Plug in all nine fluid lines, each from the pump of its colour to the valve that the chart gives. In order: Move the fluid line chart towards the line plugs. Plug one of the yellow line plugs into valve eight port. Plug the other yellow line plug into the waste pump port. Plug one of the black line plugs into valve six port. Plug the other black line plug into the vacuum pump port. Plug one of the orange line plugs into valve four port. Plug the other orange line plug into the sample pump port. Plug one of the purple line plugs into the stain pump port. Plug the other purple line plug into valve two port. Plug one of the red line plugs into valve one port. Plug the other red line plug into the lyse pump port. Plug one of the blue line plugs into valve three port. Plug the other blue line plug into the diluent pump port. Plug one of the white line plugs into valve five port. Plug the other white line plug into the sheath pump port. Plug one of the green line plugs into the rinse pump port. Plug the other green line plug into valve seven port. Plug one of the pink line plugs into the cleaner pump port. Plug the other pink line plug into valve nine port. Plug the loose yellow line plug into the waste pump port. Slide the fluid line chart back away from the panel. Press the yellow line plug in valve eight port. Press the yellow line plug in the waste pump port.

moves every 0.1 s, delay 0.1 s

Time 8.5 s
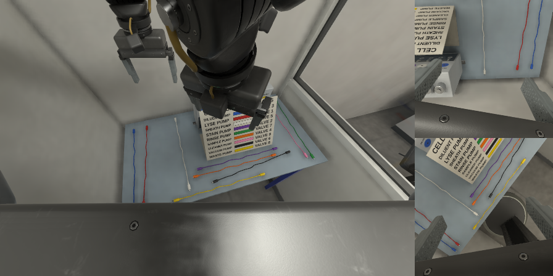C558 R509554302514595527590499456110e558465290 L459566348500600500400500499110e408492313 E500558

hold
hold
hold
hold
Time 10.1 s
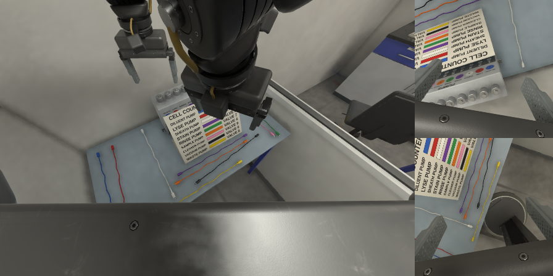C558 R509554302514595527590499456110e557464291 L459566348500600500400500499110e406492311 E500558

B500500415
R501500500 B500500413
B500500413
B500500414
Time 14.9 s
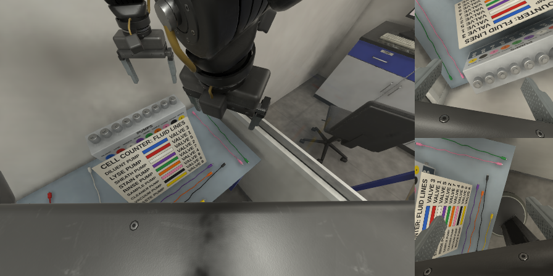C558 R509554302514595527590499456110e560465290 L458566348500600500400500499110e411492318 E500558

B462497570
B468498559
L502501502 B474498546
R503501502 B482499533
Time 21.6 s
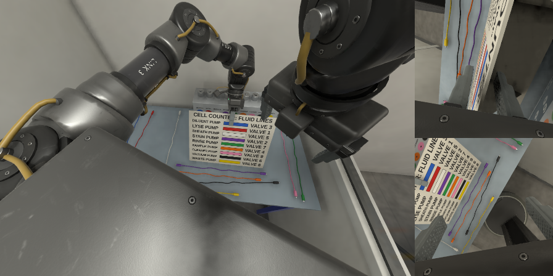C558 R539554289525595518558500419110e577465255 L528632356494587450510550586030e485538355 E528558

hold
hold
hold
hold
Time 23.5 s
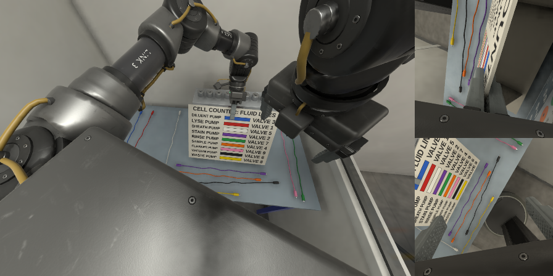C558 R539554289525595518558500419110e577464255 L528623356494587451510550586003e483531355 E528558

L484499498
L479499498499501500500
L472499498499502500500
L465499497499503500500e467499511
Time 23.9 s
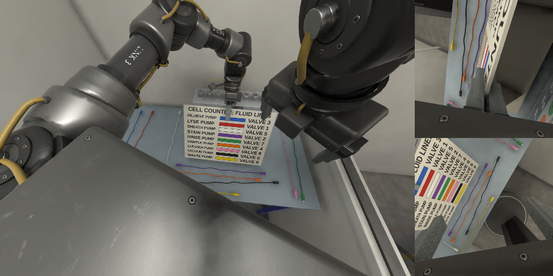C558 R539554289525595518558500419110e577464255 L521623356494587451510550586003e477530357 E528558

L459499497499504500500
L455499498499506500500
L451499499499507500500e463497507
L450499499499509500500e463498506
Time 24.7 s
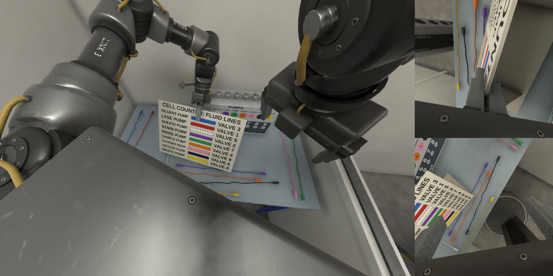C558 R539554289525595518558500419110e577465255 L487623355485587453528550582003e451528363 E528558

L461499504499513501500
L464499504499513500500
L465499505500514500500
L466499506500515500500e490489497
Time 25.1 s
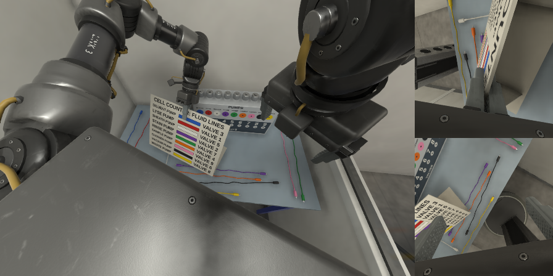C558 R539554289525595518558500419110e577465255 L471623357476587456543550575003e444525363 E528558

L467499506500515501500
L469498507500515501500
L471498507500515501500
L471498508499516500500
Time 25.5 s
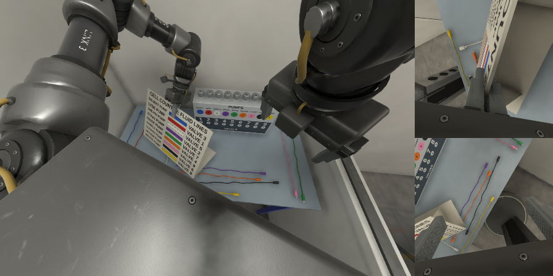C558 R539554289525595518558500419110e577464255 L458623360467587463557550565003e441521362 E528558

L472498508500517500500
L474498507500516499500e483500499
L475497507501516499500
L476497507500516499500
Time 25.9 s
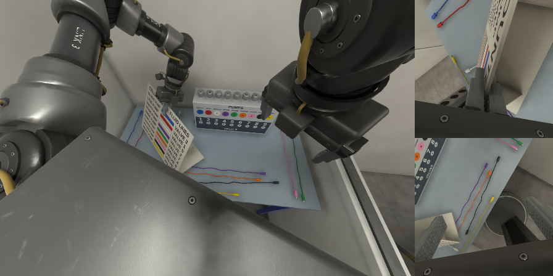C558 R539554289525595518558500419110e577465255 L447622363461587472571549550003e436520361 E528558

L477497509501517499500
L477497510500517499500
L479497511500517498500
L480498511500516498500
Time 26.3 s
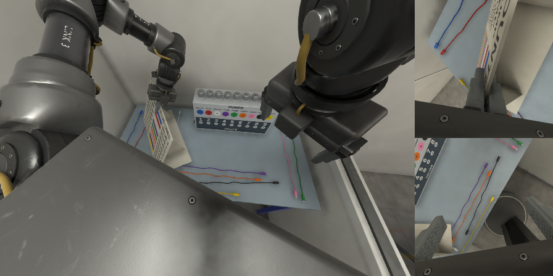C558 R539554289525595518558500419110e577465255 L438622367457589483582546533003e429518360 E528558

L481500512501517498500
L482500513501516498500
L484501514500516498500
L486502514500515498500
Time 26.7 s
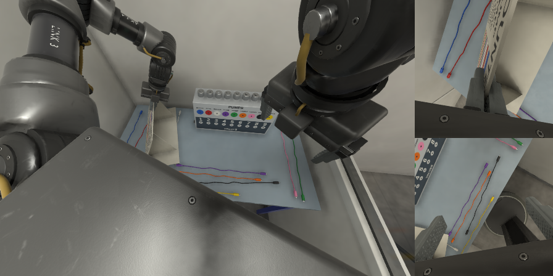C558 R539554289525595518558500419110e577465255 L431622372457590494589543513003e422518358 E528558

L489503514500513499500
L491503512500510499500
L494504511500508499500
L496504510500507499500
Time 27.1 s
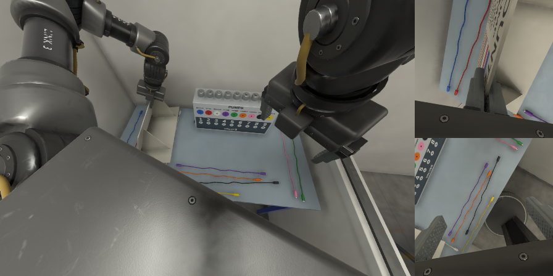C558 R539554289525595518558500419110e577465255 L426624377459591501591541497003e416520357 E528558

L498504508500506500500
L500503505
hold
L501499501501501500500
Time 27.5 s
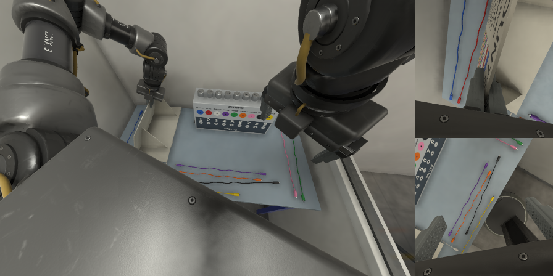C558 R539554289525595518558500419110e577465255 L426626380460591503591540491003e414521357 E528558

hold
hold
hold
hold
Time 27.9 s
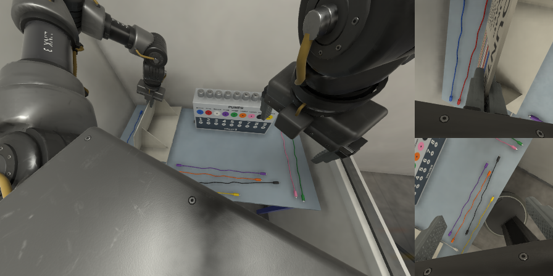C558 R539554289525595518558500419110e577465255 L426626380460592504591540490003e414521357 E528558

L501502499e498507501
L502505499e498511502
L502507499e497512502
L500506500e499511502
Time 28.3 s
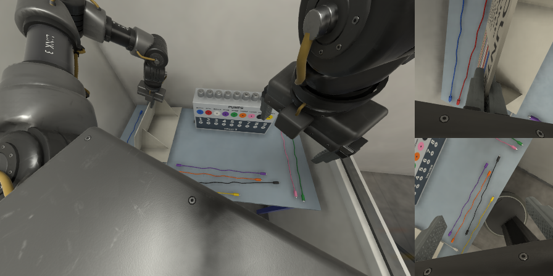C558 R539554289525595518558500419110e577465255 L426627380460592504591540490003e413523357 E528558

L496504500e496507500
L492502500e493503498
L489500501500499501500
L489500501501499502500
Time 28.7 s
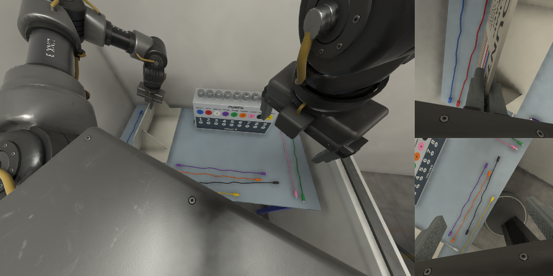C558 R539554289525595518558500419110e577464255 L424629380460592504591540490003e411526357 E528558

L490502502501499504500
L492503503501498505500
L494504504501497506500
L495504504501497505500
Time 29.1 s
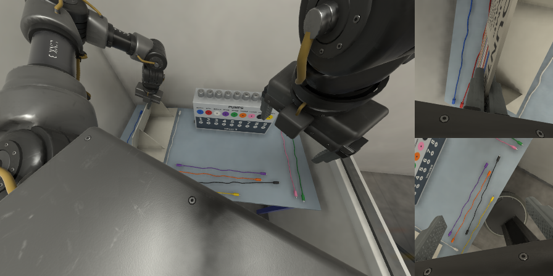C558 R539554289525595518558500419110e577464255 L420630382455589504589545493003e412528357 E528558

L496504504501497504500
L497503503501498503500
L498502502501499502500
L499502501
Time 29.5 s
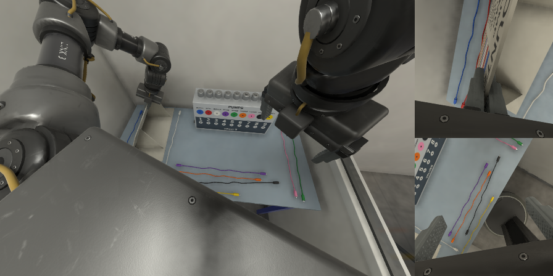C558 R539554289525595518558500419110e577464255 L418632383451587502587549497003e416530359 E528558

hold
L500501500501500500500
hold
hold
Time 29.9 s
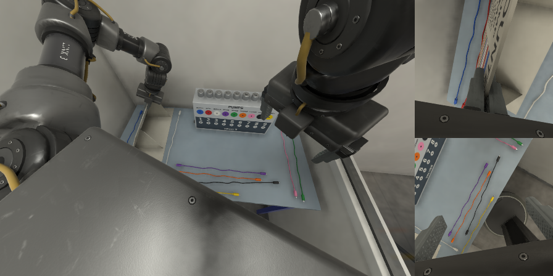C558 R539554289525595518558500419110e577465255 L418632383450587502587550497003e416530360 E528558

L500499500
hold
hold
hold
L500500500500500500529
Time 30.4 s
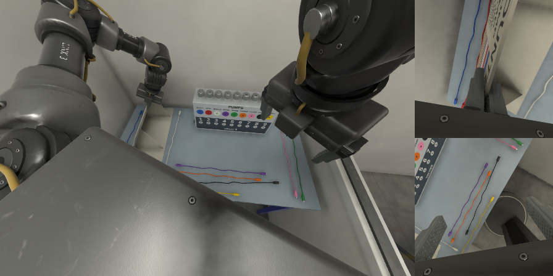C558 R539554289525595518558500419110e577464255 L418632383450587502587550497003e417530359 E528558

hold
hold
hold
hold
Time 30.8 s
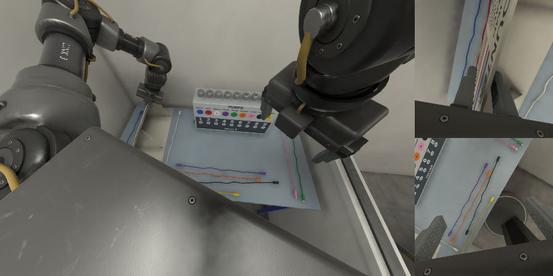C558 R539554289525595518558500419110e577464255 L418632383450587502587550497028e416530360 E528558

hold
R505501502 L503495499
R517503509 L510484499
R531505517 L517473499
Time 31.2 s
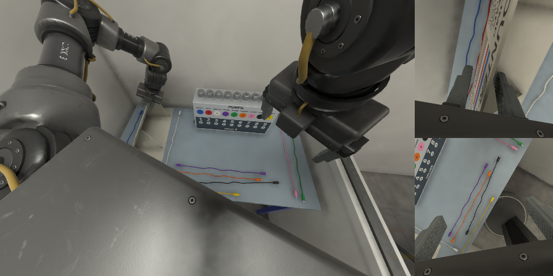C558 R541554290525595518558500419110e578465255 L419631383450587502587550497032e417530359 E528558

R547507526e532510501 L521466500
R557509532e532507494 L521470499500500499500
R561509534e533509494 L520482497501502497500
R560509534501500500500e533513498 L518495493502504494500
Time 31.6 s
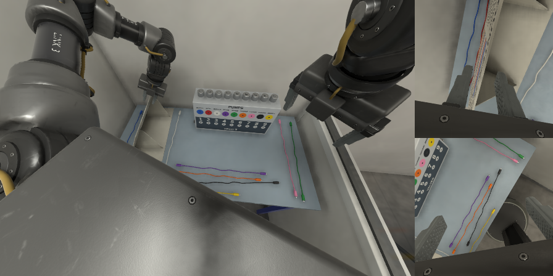C558 R558557300525595517558500419110e588468255 L426619383451587502587549497032e419523359 E528558

R558509534 L519504491502505490500
R559509535 L524511488503507486500
R559509535 L535518482504511481500
R555509531 L547522475505515477500
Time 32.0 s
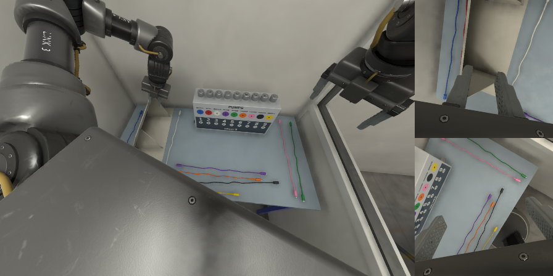C558 R582561314524595517558500419110e601474256 L435621379465593510593536491032e415522357 E528558

R544507524e514512504 L554523470505518476500e472527494
R529504516 L556523468505520478500e479536498
R514501508 L555525465505521481500
L554526465504522485500
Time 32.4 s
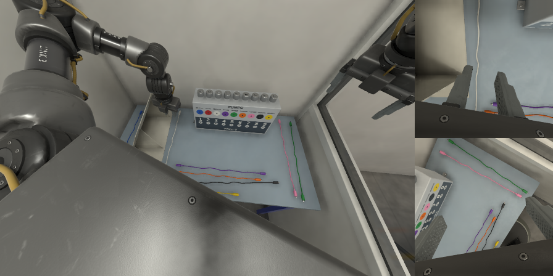C558 R597564323524595517558500419110e607480258 L456630368497598521595509469032e405531356 E528558

L554528463504523489500
L555529463503524492500
L555530462503524495500e546531516
L554531462503524496500e552531513
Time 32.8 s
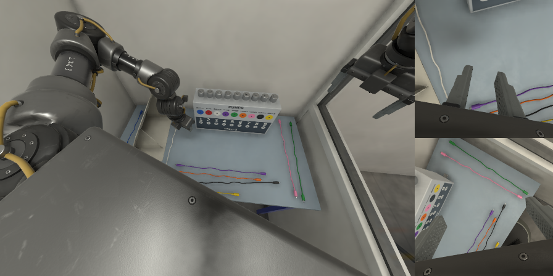C558 R598564323525595518558500419110e608480258 L477641354517596523581499442032e414543360 E528558

R500500500 L551532462503522497500
L549534462503521497500
L549536460503519496500
L548536459504517495500
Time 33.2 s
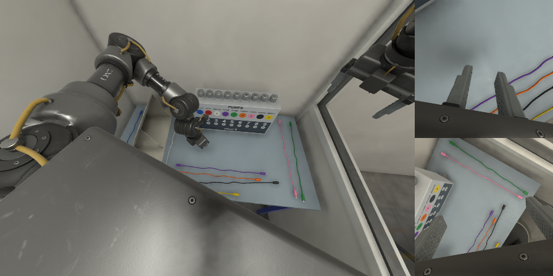C558 R598564323525595518558500419110e608480258 L497654339527594520561499421032e435556364 E528558

L546535457505514492500e535553487
L544534455507512491500e529556482
L540530452510511491500e527558477
L536525449511512492504e529551475
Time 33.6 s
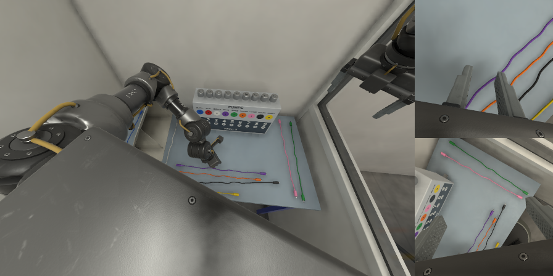C558 R598564323525595518558500419110e608480258 L515668322540589521545501411032e450576360 E528558

L531520446510516495500e533539476
L526516445506521496500e529528479
L523511444502525496500e519522483
L517507450498526495500e503519488
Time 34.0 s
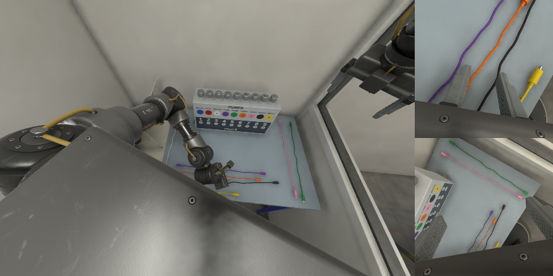C558 R598564323525595518558500419110e608480258 L526675301551584520524508403036e462593350 E528558

L512503460495524495500e493515491
L507502471495519495500e487512495
L505500480495513495500e487508497
L502500487496508497500e490506498
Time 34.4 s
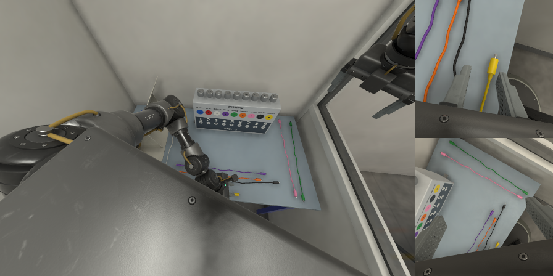C558 R598564323525595518558500419110e608480258 L531677286559581500496503400036e462599346 E528558

L502500494
hold
L500500500500501500500
L499500500
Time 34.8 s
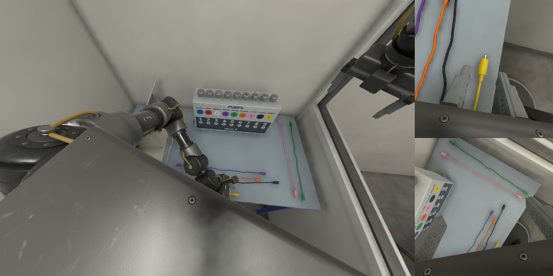C558 R598564323525595518558500419110e608480258 L531677284560580495491500400036e459600346 E528558

hold
hold
L506507499500500500486e497509494
L511514498e494516489
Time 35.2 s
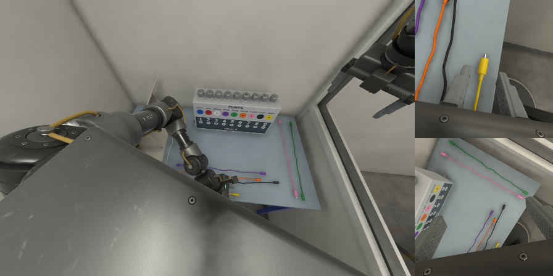C558 R598564323525595518558500419110e608480258 L531677284560580494490500401036e459600346 E528558

L511517498e491520485
L508515499e489518487
L504512500
L501508500
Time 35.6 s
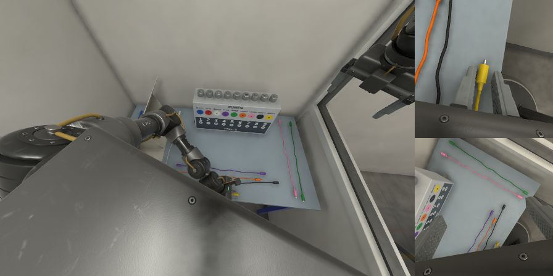C558 R598564323525595518558500419110e608480258 L535683284560580494490500401022e456607341 E528558

L500504500
L500504500
L500503500
L500503500
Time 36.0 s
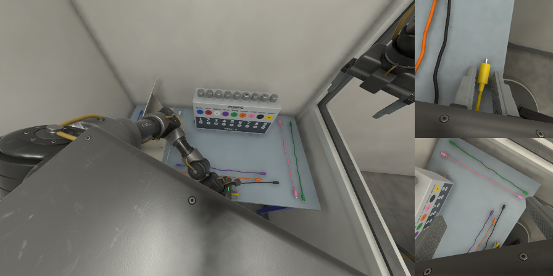C558 R598564323525595518558500419110e608480258 L535685284560580494490500401022e455609340 E528558

hold
hold
L500503500500500500478
hold
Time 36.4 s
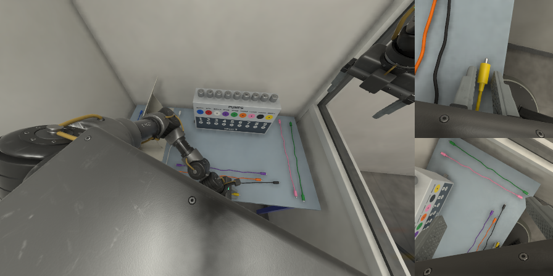C558 R598564323525595518558500419110e608480258 L536685284560580494490500401022e456609340 E528558

hold
hold
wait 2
L502490501500499501500
L507476501
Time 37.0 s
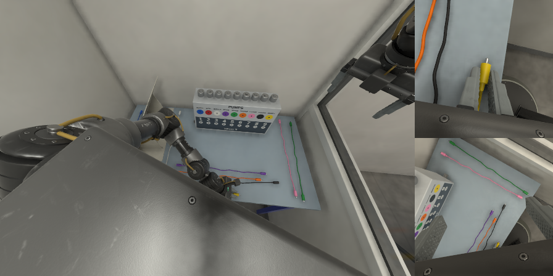C558 R598564323525595518558500419110e608480258 L535685284560579494490500401012e455609340 E528558

L520458501500498500500
L532449502500497499500
L544447503500496498500
L551450504500496497500
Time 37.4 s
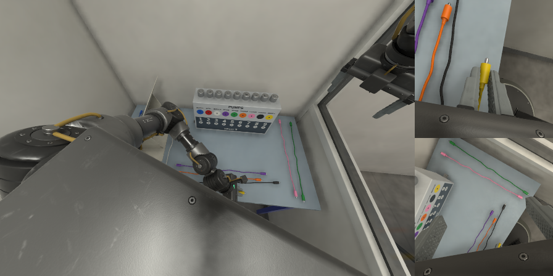C558 R598564323525595518558500419110e608480258 L542671284561579495493500400012e462603343 E528558

L556453506500494497500e557470498
L557455508500492498500e559469493
L557457511500490499500e557469488
L555459515500487500500e554470484
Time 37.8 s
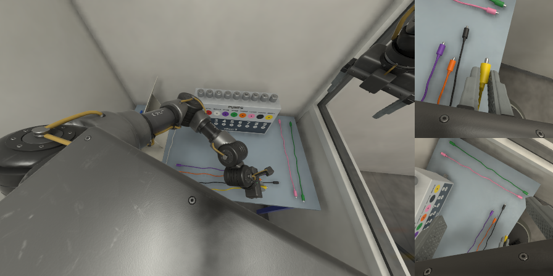C558 R598564323525595518558500419110e608480258 L563653286564577500500500400012e483592343 E528558

L554461523500482501500e552468481
L550466531500478502500
L539478542500475503500
L525492551500474503500
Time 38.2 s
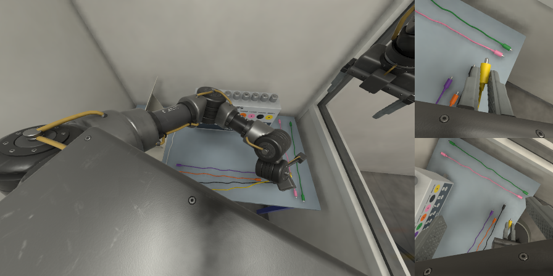C558 R598564323525595518558500419110e608480258 L584638295562577513522499402012e502580336 E528558

L509509560500472502500
L498520565500471502500
L489529567500470502500
L484533565500470502500
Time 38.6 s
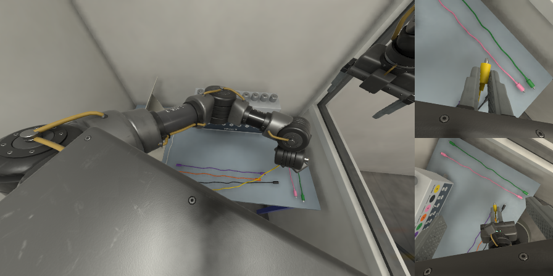C558 R598564323525595518558500419110e608480258 L590638316550580533556500417012e507577333 E528558

L480536562500471501500
L478536560500472501500
L476537560500472501500
L475536558500472501500
